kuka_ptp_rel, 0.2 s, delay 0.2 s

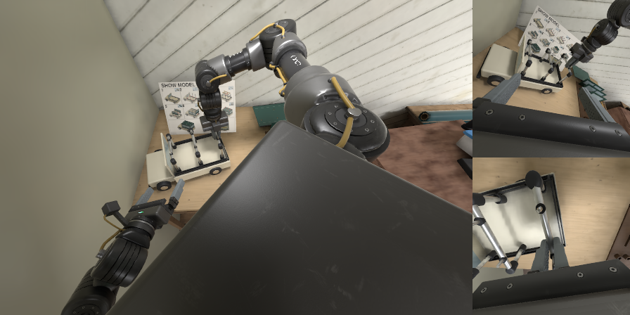R joints 86 53 -107 104 -71 -7 -9, 469 -387 206, -1 0 -100, -53 -85 1, 11. L joints 20 19 -57 134 -21 -57 -114, 386 -68 317, 52 -77 -38, -68 -64 36, 110. Torso joints 930. Base. Head -52 57. Camera 93 -54 792, 33 -42 -84, -79 -62 0

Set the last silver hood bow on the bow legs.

R: PTP_REL {A1 -0.13, A2 -0.04, A3 -0.01, A4 -0.13, A5 0.11, A6 -0.04, A7 -0.10}
R: GRIP(0.0)
L: PTP_REL {A1 0.06, A2 -0.04, A3 -0.02, A4 -0.07, A5 -0.03, A6 0.00, A7 0.05}
